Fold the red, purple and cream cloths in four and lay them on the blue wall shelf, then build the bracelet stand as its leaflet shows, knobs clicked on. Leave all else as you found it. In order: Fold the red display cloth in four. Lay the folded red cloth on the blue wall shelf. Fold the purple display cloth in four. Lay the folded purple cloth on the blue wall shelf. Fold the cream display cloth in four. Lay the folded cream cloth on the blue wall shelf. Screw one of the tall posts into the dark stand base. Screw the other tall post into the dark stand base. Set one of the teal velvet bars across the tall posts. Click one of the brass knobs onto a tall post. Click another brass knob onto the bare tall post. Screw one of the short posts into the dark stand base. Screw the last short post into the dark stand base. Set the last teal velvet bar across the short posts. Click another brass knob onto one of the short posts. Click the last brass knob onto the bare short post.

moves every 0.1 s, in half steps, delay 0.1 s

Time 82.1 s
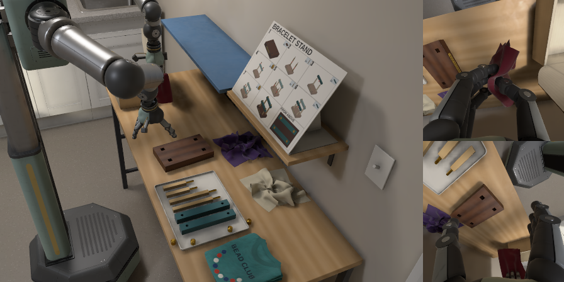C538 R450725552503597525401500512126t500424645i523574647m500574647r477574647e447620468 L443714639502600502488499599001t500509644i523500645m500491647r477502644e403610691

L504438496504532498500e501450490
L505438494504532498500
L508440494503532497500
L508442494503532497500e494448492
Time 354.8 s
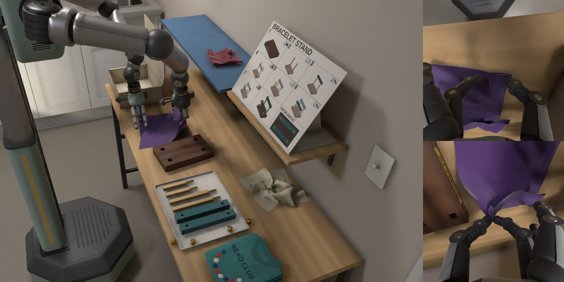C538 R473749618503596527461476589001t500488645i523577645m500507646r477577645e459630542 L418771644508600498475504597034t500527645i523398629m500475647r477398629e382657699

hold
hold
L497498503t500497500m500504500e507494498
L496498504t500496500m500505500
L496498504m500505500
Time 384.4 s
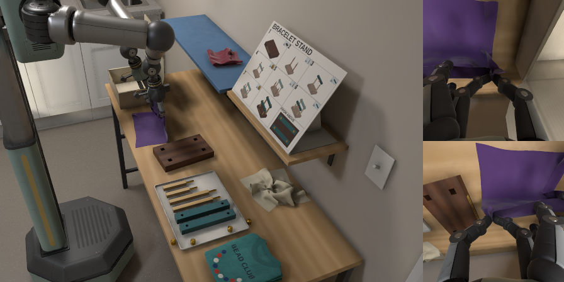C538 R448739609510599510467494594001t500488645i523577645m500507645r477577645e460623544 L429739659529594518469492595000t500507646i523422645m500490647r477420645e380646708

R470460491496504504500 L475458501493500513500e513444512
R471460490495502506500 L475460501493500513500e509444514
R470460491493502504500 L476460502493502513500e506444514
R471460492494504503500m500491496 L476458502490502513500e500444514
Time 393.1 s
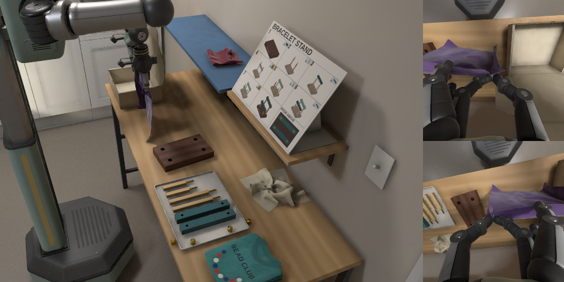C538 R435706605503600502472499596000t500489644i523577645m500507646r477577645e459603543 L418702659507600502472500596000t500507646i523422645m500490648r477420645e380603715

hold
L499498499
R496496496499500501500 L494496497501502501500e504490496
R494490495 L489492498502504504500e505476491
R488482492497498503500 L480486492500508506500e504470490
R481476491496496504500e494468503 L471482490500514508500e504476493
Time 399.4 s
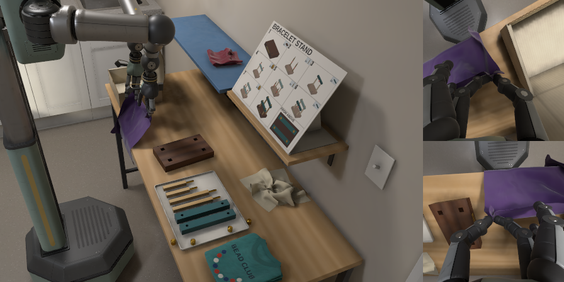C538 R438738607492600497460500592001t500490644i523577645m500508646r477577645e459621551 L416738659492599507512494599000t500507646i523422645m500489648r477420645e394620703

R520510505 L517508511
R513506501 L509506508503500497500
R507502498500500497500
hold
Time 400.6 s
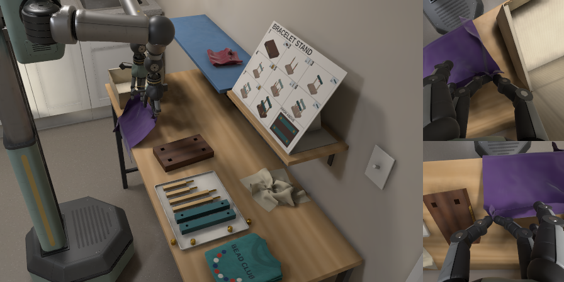C538 R442740609496600499460500592001t500490644i523577645m500508646r477577645e459623553 L421740661496599509511491599000t500507646i523422645m500489648r477420645e394621702

hold
hold
hold
hold
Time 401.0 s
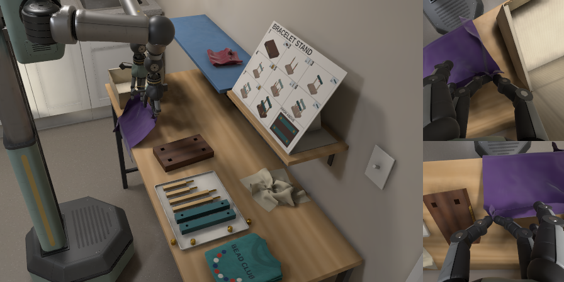C538 R442740609496600499460500592001t500490644i523577645m500508646r477577645e459623553 L421740661496599509511491599000t500507646i523422645m500489648r477420645e394621702

hold
hold
R496496493 L494496500
R491494492499500501500 L490492499
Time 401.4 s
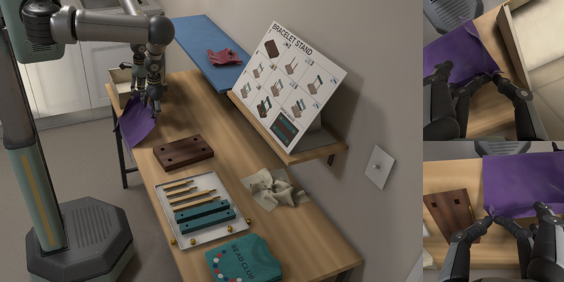C538 R442740609496600499460500592001t500490644i523577645m500508646r477577645e459623553 L421740661496599509511491599000t500507646i523422645m500489648r477420645e394621702

R486488489497500503500 L481488496500500503500
R478482485497500503500 L473482491499500507500
R470476483496500504500e501484496 L464478488497500509500e497484503
R463474478496500507500e501484493 L457474484496500510500
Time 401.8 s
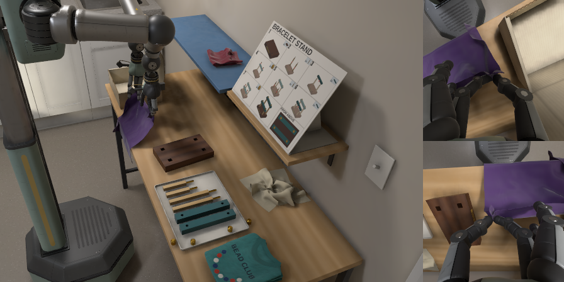C538 R438737607494600498460500592001t500490644i523577645m500508646r477577645e459622551 L417737659493599508511493599000t500507646i523422645m500489648r477420645e394620703

R457478476495500509500e501488493 L453476483496500510500
R455484474495502509500 L453482483498498511500
R458486477495500509500 L453486483498498511500
R457492476495500509500 L451492482498500511500
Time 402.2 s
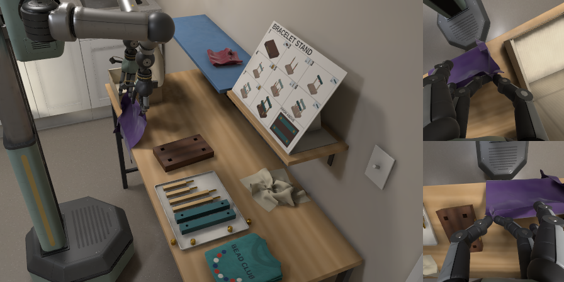C538 R429732603488599495460500592001t500490644i523577645m500508646r477577645e459619550 L407732655486599504511497599000t500507646i523422645m500489648r477420645e393617704

R451496473496500507500 L447496480496500510500
R447500472496500507500 L443500479497500509500
R444504472497500506500 L440504476499500507500
R443508471496500504500e499516501 L440508476499500507500
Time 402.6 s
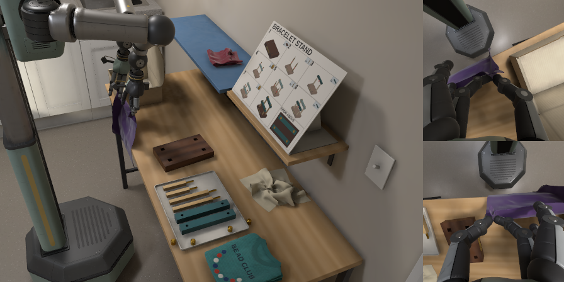C538 R419732598482598492460500592001t500490644i523577645m500508646r477577645e459621548 L396732650479598502510500599000t500507646i523422645m500489648r477420645e392619705

R450510472496500504500e499512504 L447510480499500507500
R458512477497500506500 L457512484497500506500
R475520485 L473520491
R490528490 L486528498501500501500e504516493
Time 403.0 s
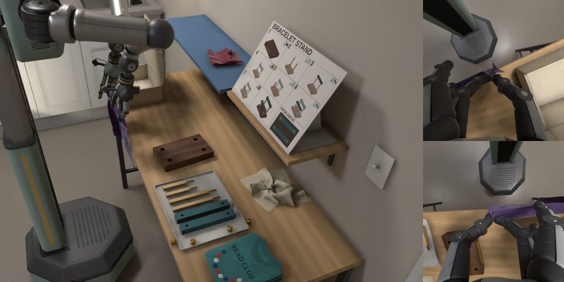C538 R409734594478597491460500592001t500490644i523577645m500508646r477577645e459624548 L387734646475597500510503599000t500507646i523422645m500489648r477420645e392623704

R496542493499498499500 L492542500
R498554493500498497500 L493554499501500499500
R498562493500500497500 L494562500503500497500
R498562496501500496500 L496562502504502496500e495552487
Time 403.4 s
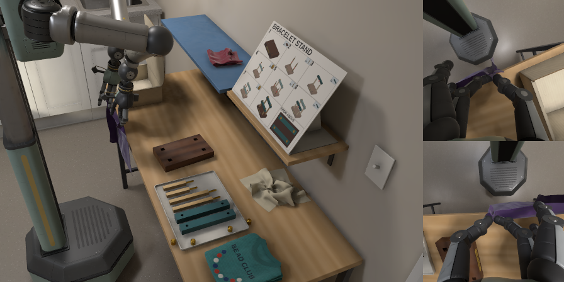C538 R408744593479597491460500592001t500490644i523577645m500508646r477577645e458630550 L386744645476597500509502600000t500507646i523422645m500489648r477420645e392629702

R501558496503500491500 L499558501505502491500e486558495
R508552497504500487500 L504554504505500486500
R519546504508500483500e488538492 L516548509508498480500
R529542508509498478500e490538485 L527540512511498477500e490534493
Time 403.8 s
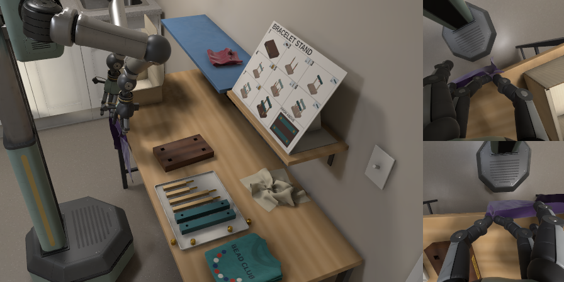C538 R409756594485599493460500592001t500490644i523577645m500508646r477577645e456638551 L387756645483598503509499600000t500507646i523422645m500489648r477420645e390639701

R537528510509498478500 L536526514512498476500e484534499
R540514513509500478500 L536514517511498477500e489520500
R544508514508500480500 L540508521511498477500
R543506516508500480500 L543506521511500480500
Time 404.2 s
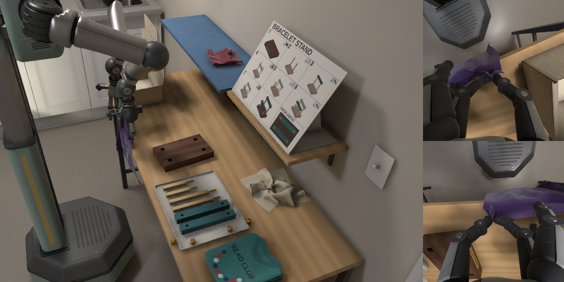C538 R417761597500600500460500592001t500490644i523577645m500508646r477577645e454643549 L395761649499599510507490599000t500507646i523422645m500489648r477420645e388645700

R539502512507500484500 L539502517508500483500
R531502508505500489500e498506490 L530500515505500486500
R524500506504500490500e497512486 L522500512504500490500
R514500502e495514487 L514500508504500493500
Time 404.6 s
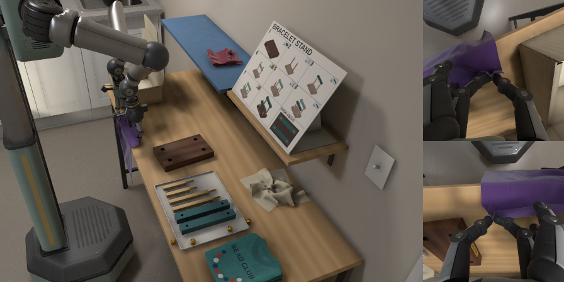C538 R425762600510599505460500592001t500490644i523577645m500508646r477577645e454643549 L404761652510598515505485599000t500507646i523422645m500489648r477420645e388645700

R507500501
R501500499500500497500
R500500497
hold
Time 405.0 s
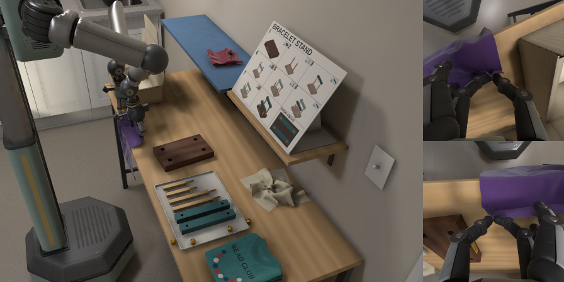C538 R427761601513599505460500592000t500490644i523577645m500508646r477577645e454645547 L405761653513598516504483599000t500507646i523422645m500490648r477420645e388645700

hold
hold
hold
hold
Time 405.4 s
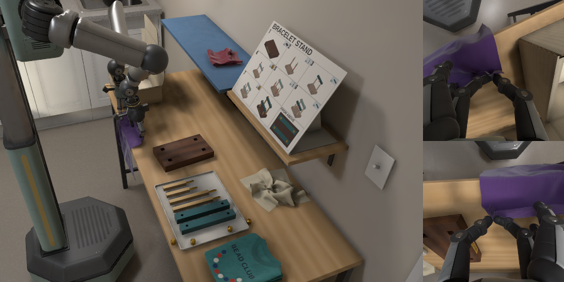C538 R427762601513599505460500592000t500490644i523577645m500508646r477577645e454645547 L405761653513598516504483599000t500507646i523422645m500490648r477420645e388645700

hold
hold
hold
hold
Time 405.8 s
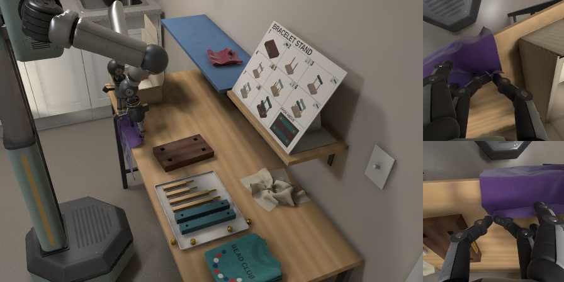C538 R427762601513599505460500592000t500490644i523577645m500508646r477577645e454645547 L405761653513598516504483599000t500507646i523422645m500490648r477420645e388645700

hold
hold
hold
hold
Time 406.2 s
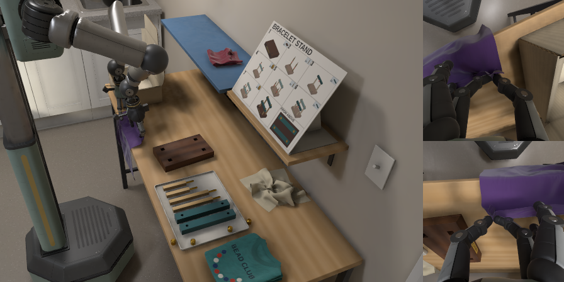C538 R427762601513599505460500592000t500490644i523577645m500508646r477577645e454645547 L405761653513598516504483599000t500507646i523422645m500490648r477420645e388645700

hold
hold
hold
hold
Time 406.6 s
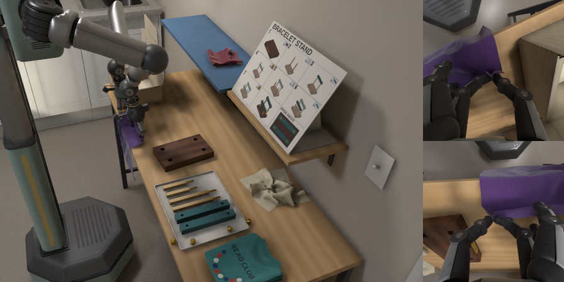C538 R427762601513599505460500592000t500490644i523577645m500508646r477577645e454645547 L405761653513598516504483599000t500507646i523422645m500490648r477420645e388645700

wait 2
R503500497 L500500503
R506498500 L504500504501500499500
R514498502500500497500 L512500508504500496500
R521498506 L519500512504498493500
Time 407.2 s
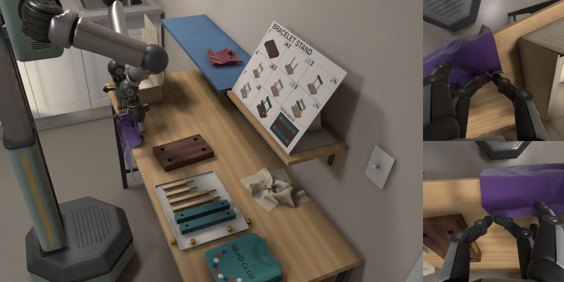C538 R427761601513599505460500592000t500490644i523577645m500508646r477577645e454645547 L406761653513598516504483599000t500507646i523422645m500490648r477420645e388645700

R531496510501500496500 L526498513504498493500
R537494513501500496500 L532496516504500490500
R541494514501500496500 L536496517505500489500
R540494516503500494500 L535496519505498489500
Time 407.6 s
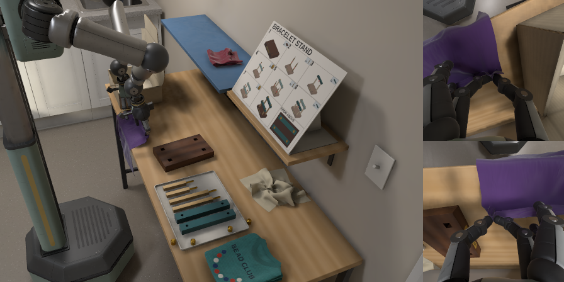C538 R434761604515599506460500592000t500490644i523577645m500508646r477577645e454643547 L412761656518597518503481598000t500507646i523422645m500490648r477420645e388644700

R539492514 L537494519505498489500
R540492513501500496500 L537492519505500489500e489508509
R541492514501500496500e505486510 L537492519505500489500
R543492516501500496500 L539492520505498489500
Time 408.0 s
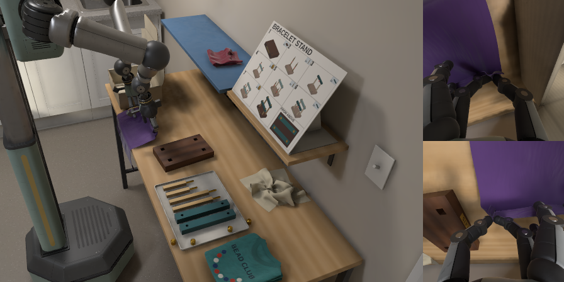C538 R442760607517598508460500592000t500490644i523577645m500508646r477577645e455642547 L420760659526594522500478597000t500507646i523422645m500490648r477420645e388644701

R547490517501500496500 L543490521507498490500
R547490517501500496500 L546490521505498491500
R544488517 L544488520505498491500
R540488516500500497500 L539484520504498490500
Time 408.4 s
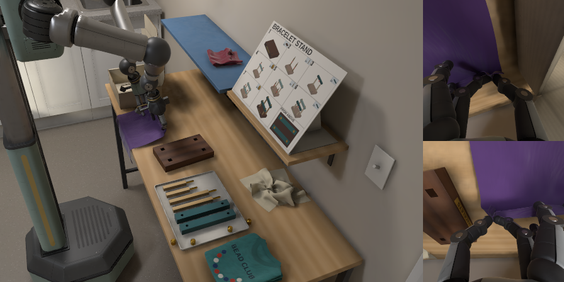C538 R452758612520598509460500592000t500490644i523577645m500508646r477577645e456639549 L429758663532592525497475597000t500507646i523422645m500490648r477420645e388643701

R531486510501500496500 L527482515504500490500
R520482505 L516480509504498493500
R510474501500500497500e504480504 L509472505501498496500
R504466498 L504464504500498497500
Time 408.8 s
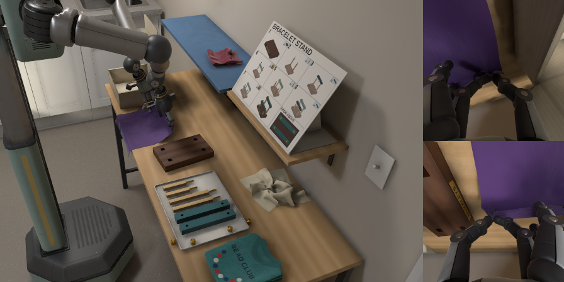C538 R458755615521597510460500592000t500490644i523577645m500508646r477577645e456637550 L436755666537589527495473596000t500507646i523422645m500490648r477420645e388641702

R503456500 L502456504499496499500
R503450497 L500450503
R503450497 L500450503497498500500e499474510
R501452496 L499450501497496500500e502470510
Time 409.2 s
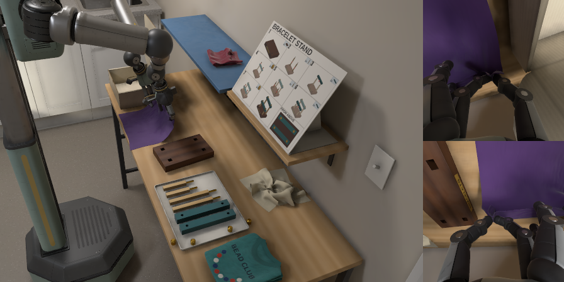C538 R459746615522597510460500591000t500490644i523577645m500508646r477577645e458631549 L437746667537589527493474596000t500507646i523422645m500490648r477420645e388637705

R500452497 L497452503497496503500e502472507
R497454497499502501500 L497454503496496504500
R494456495497502503500 L494456500496496504500
R494456495 L493456499497496506500
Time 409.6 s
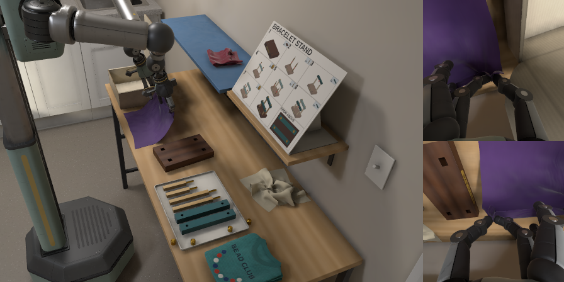C538 R459736615521597510460499592000t500490644i523577645m500508646r477577645e459626547 L437736667535590524491477597000t500507646i523422645m500490648r477420645e387631707

R496454493499500501500 L493454499497494506500e509462503
R493456493497500503500 L491456497496494507500e509458503
R493464493 L491462497496496504500
R493472493 L492470500497496503500
